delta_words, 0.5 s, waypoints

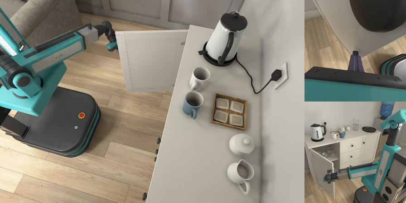R -181 1132 924, 39 84 -37, -69 0 -73, 0. Camera 1612, 1 89 46, 100 -2 0

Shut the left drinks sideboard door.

R right 17 near 108 cw 4 open 1
